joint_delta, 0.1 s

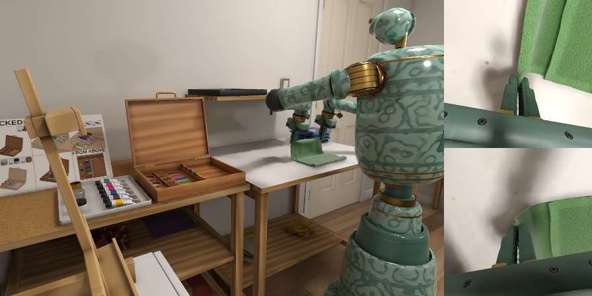R joints 58 30 -59 103 88 -121 9, 506 -143 99, 23 -1 -97, -97 0 -23, 5. L joints 82 27 -90 101 92 -99 16, 497 90 98, 23 1 -97, -97 0 -23, 5. Torso joints 331. Base. Camera -506 1142 397, 83 -51 -23, -52 -85 0

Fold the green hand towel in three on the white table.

R493517493550495492533501 L505513490551485489545499 B500500500
